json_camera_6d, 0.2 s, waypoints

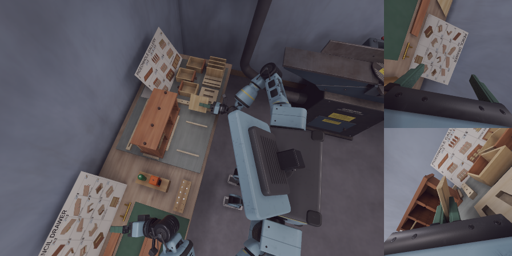R 61 -157 1210, -96 -25 14, 23 -39 89, 7. L -271 404 751, -87 22 44, -49 -31 -82, 110. Base. Camera 1182, -3 -38 -92
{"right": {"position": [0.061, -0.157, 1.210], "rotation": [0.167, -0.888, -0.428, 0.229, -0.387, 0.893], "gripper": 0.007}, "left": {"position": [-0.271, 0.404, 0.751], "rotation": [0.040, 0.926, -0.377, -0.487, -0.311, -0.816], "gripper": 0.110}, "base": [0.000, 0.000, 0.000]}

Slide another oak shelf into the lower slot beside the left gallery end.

{"right": {"position": [0.039, -0.110, 1.195], "rotation": [0.199, -0.937, -0.286, 0.200, -0.246, 0.948], "gripper": 0.000}, "left": {"position": [-0.271, 0.404, 0.751], "rotation": [0.039, 0.926, -0.376, -0.487, -0.311, -0.816], "gripper": 0.110}, "base": [0.000, 0.000, 0.000]}
